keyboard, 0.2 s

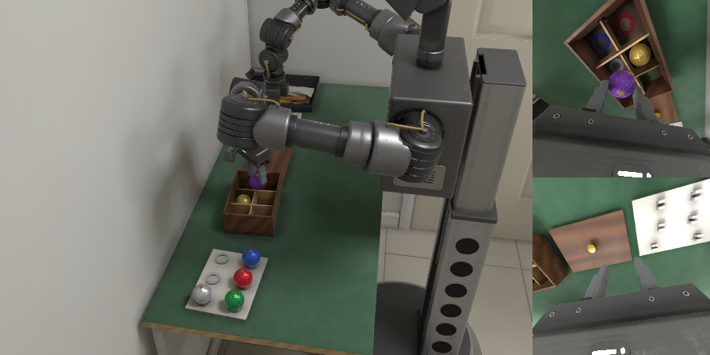R -5 966 1602, 0 100 0, 20 0 98, 45. L -60 982 1290, 11 99 8, -60 0 80, 44. Base. Camera 1120, -2 61 79, 100 4 0

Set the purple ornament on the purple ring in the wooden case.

L> d11 f1 w26 x2
